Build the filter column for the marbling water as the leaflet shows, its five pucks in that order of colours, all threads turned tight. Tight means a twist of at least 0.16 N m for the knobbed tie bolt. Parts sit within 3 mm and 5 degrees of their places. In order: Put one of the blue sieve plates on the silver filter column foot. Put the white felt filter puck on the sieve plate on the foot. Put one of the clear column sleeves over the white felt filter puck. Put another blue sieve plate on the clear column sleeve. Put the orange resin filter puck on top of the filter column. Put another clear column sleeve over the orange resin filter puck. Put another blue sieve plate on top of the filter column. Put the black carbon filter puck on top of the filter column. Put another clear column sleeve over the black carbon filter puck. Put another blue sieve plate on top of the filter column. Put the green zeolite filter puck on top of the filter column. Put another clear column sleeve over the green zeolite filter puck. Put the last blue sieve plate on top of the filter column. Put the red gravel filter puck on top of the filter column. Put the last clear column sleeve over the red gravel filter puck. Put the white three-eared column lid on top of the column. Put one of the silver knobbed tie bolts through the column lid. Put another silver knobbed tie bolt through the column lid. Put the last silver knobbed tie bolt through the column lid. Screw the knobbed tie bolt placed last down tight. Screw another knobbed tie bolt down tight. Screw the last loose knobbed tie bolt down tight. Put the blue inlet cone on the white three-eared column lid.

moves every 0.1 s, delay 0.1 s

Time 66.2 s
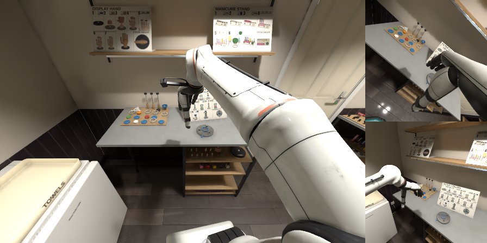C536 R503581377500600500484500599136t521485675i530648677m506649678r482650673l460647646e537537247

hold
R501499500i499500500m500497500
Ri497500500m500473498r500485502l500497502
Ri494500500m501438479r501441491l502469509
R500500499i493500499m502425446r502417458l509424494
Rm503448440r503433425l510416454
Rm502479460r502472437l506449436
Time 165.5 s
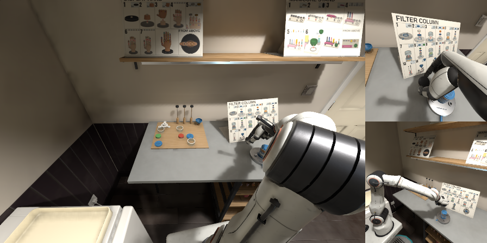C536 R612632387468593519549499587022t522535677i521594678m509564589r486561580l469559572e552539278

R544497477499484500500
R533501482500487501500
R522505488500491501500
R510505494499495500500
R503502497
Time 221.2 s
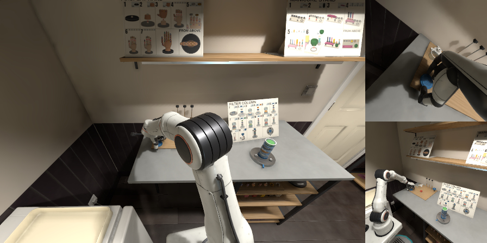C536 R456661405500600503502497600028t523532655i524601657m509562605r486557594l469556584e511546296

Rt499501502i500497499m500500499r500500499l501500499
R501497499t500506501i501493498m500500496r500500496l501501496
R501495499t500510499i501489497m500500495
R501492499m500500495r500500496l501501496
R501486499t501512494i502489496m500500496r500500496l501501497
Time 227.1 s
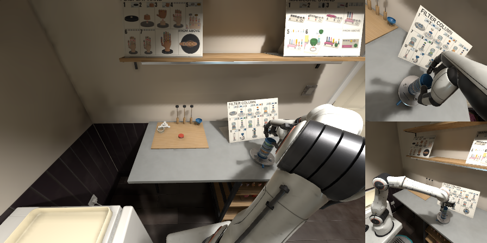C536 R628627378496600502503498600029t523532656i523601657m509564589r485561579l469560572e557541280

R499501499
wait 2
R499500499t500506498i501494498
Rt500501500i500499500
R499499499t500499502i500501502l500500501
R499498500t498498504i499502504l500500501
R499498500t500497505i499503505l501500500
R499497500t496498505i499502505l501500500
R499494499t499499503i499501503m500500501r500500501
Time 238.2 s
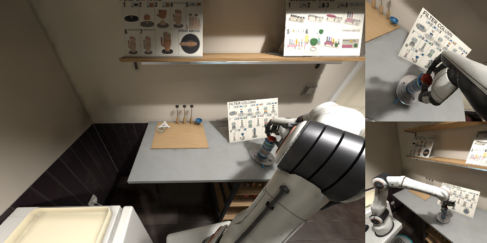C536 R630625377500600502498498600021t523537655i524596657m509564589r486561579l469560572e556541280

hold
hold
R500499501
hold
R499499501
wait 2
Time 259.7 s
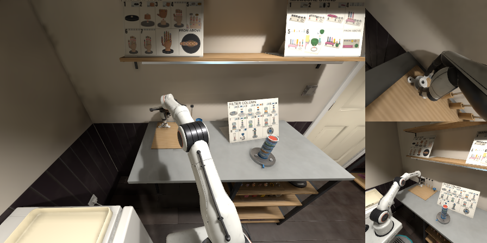C536 R462652460499600502470498596026t521533677i521600678m509562606r486557593l470555585e511576331

R501503499
hold
hold
hold
Rt500505500i500495500
hold
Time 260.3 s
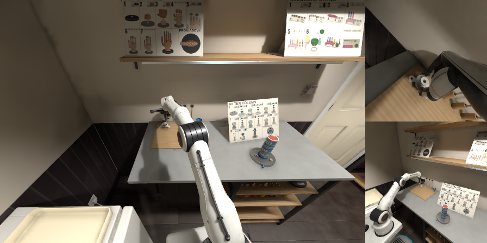C536 R462654460499600502471498596022t522536677i521597678m509561606r486557593l470555585e510576332

Rt500504500i500494500
Rt500504500i500494500
Ri500494500
Rt500504500i500499500
Ri501496499m500500499
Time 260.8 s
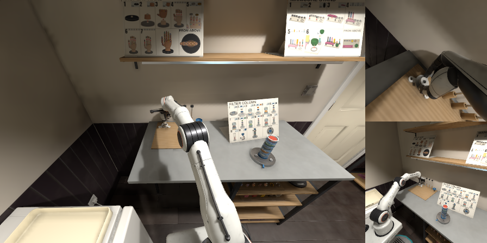C536 R462654461499600502471498596014t522541677i522591678m509561606r486557593l470555585e510576332

R501499499t500507498i501491498m500500496r500500497l500501497
R501497499t500508498i501490498m500499495r500500496l501500496
R501494499t500509498i501490498m500500495r500500496l501501496
R501488499t500511497i501490497m500500495r500500496l501501496
R501483499t501513497i502489497m500500495r500500496
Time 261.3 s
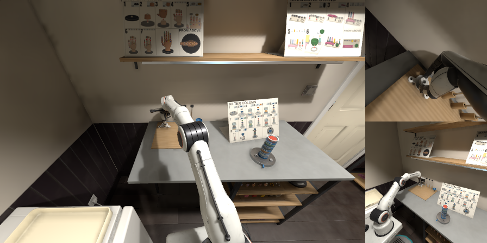C536 R462652460499600502471498596012t521542676i522588678m509562599r486557588l470556580e511576331

R504477497500501500500t501514497i502488497m500500496r500501496l500501497
R509473492500502500500m500500496r500501496l500501497
R519472483500503500500m500500496r500501496l500501497
R530476473500504500500m500500496r500501496l500501497
R538481467500505500500t501512497m500501497l500501497
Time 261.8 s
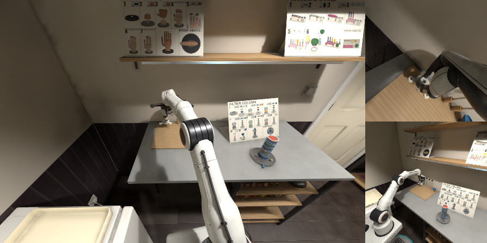C536 R471638452499600503476496597011t522543677i522589678m510562592r486558582l469558574e515564323

R539484466499505500500m500501497r499502498l500501498
R540486465499504499500
R541486465499504499500m500501498r499502499
R541486467498504499500
R543486468498504499500
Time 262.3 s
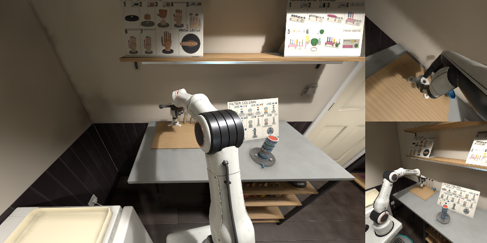C536 R490631436499600504483496599012t522543677i522589678m510563589r486560580l469559573e525547303

R544487469498504499500
R545488470499504500500
R545488472499504500500
R546488474498503499500
R547488475498503499500
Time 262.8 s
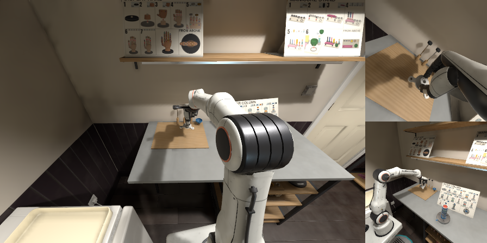C536 R516624419499600504491496600012t522543677i522589678m510564589r485560580l469559573e532539285

R548489476498504499500
R549489477499504499500
R550489479499503499500
R550490479499503499500
R550490480498503499500
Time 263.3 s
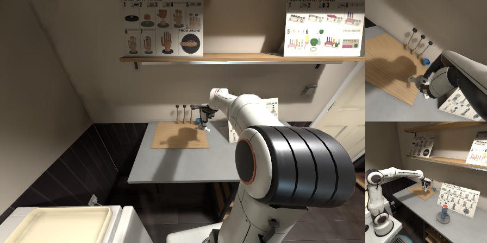C536 R543619407499600504498496600012t522543677i522589678m510564589r485560580l469559573e535536272

R550490481499503499500
R549491481499503499500
R550491481499504499500
R550491482499503500500
R550491482499503500500
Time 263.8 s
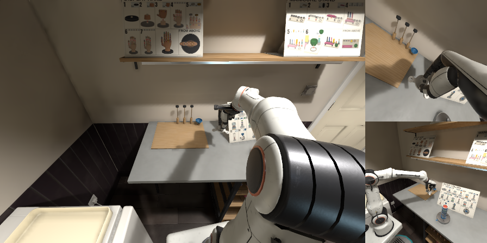C536 R567614398499600504503496600012t522543677i522589678m510564589r485560580l469559573e536536267

R550492482499503499500
R550492483499503499500
R551492483499503499500
R551492483499503499500
R550492484
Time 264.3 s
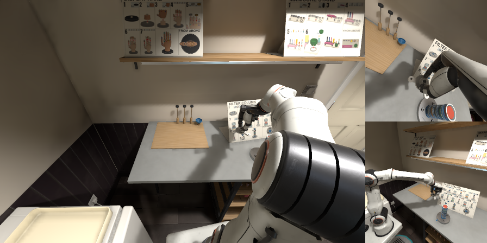C536 R594610389499600503508497600012t522543677i522589678m510564589r485560580l469559573e538536269

R551493483499502499500
R550494483499503499500
R549495484499503499500
R549497484500503500500
R542501486500503500500
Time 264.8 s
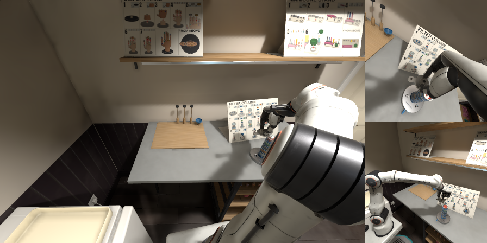C536 R621608380499600503513497599012t522543677i522589678m510564589r485560580l469559573e547538274

R528505490
R516505494
R507503497
R501500499
hold
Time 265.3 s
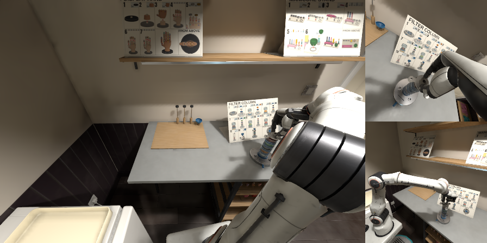C536 R630610377499600503514497599012t522543677i522589678m510564589r485560580l469559573e551539276

R499499500500501499500
hold
R499499499
R498501499
R498505500
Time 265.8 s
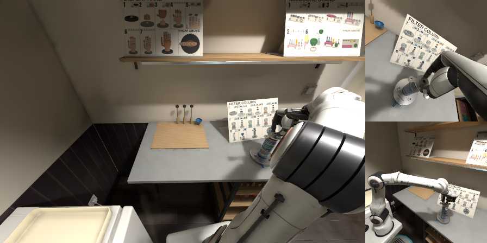C536 R630610377500600503515497599012t522543677i522589678m510564589r485560580l469559573e551539276

R498507501
R498505501500499500500
R498502500
R499500499
hold
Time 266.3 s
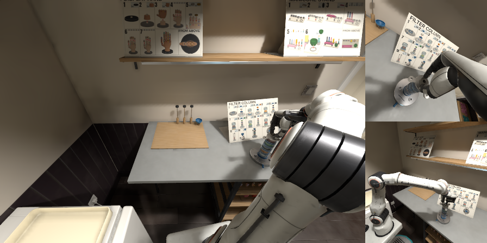C536 R629612378500600503514497599012t522543677i522589678m510564589r485560580l469559573e551539276

hold
R499499499t501509498i501490497
Rt500503499i500497499
R499498499t500499500i500501500
R500497500t500499500i500501500
R500493500t500498500i500502500
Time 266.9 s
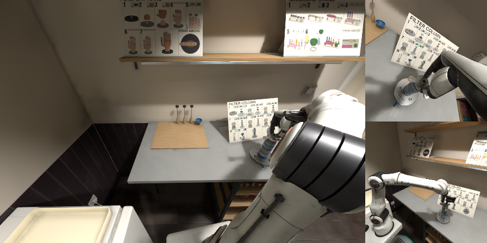C536 R630612377500600503514497599015t522541677i522591679m510564589r485560580l469559573e551539276

R499490499t500498500i500502500
R499485499t500495500i500506500m500499503r500499502l500499502
R497482501500501500500t500494500i500507500r500498506l500500504
R490485508501502503500t500496500m499500510r500499505l501497507
R479490516502504506500m499501510r500498509l501499505
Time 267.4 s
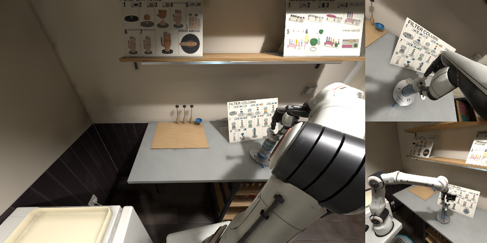C536 R628605379498600504516497599024t521535677i522598678m509562593r486559585l469558577e550539276

R467496525503506505500m499500509l501498507
R457499533503508504500m500500503r500499506l501498504
R452501536503509504500m500500503r500500503l501499504
R452501536503508504500m500500503
R452502536504508504500r500500501
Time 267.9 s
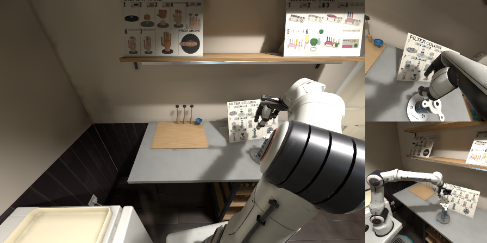C536 R603605398489599509531495595025t522535677i522599679m509562604r486557593l470556585e544538276

R452501537504509503500m500500502
R452501537504509503500
R452501537504508503500m500500501
R453502537505508504500
R453502537505508504500
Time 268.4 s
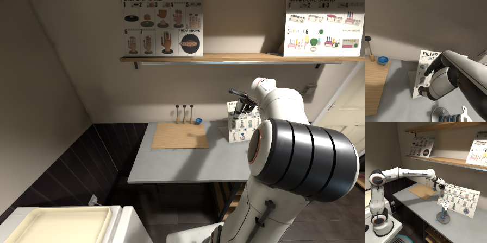C536 R577606420485597517547492588025t522535677i522599679m509562605r486557594l470556585e541538279

R453502537504508503500
R454501537505508503500
R452501538505509503500
R453501538505509503500
R454500538505508502500
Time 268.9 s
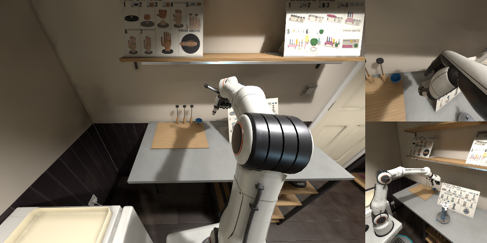C536 R555607439483595525560490579025t522535677i522599679m509562605r486557594l470556585e537541291

R454500538505508502500
R454501538505508503500
R455501538505508503500
R457502537505508502500
R462503532505508502500
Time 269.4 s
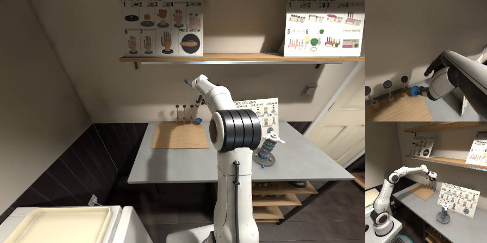C536 R530608460484593534572487568025t522535677i522599679m509562605r486557594l470556585e530550309

R471505524504506501500
R482506515503504501500
R491503507
R497500502
R500499500
